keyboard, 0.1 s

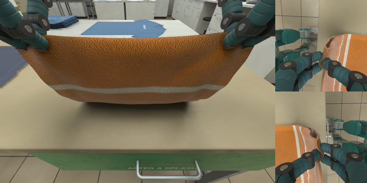R 124 37 144, -1 99 -17, 1 -17 -99, 0, tips 0 -8 146, 12 6 147, -12 6 147. L -127 37 138, 0 99 -17, -1 17 99, 0, tips 0 9 146, 12 -5 147, -12 -5 148. Base. Head 0 43. Camera 437, 0 68 73, 100 0 0

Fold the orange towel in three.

R> f1 s5 L> s5
